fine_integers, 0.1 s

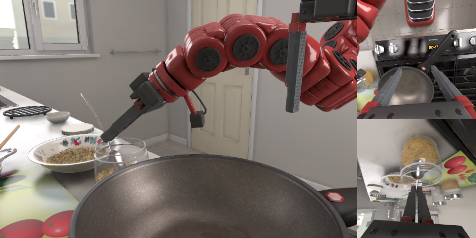R 693 -445 1019, 43 -62 -65, 86 51 9, 5. L 585 -105 1107, 0 0 -100, 0 100 0, 80. Camera 925 0 1176, -65 -71 -26, -74 68 -1
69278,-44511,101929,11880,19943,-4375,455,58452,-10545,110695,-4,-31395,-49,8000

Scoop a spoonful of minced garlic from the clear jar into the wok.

69112,-43618,100367,11948,20059,-4315,0,58481,-10439,110717,13,-31401,-42,8000
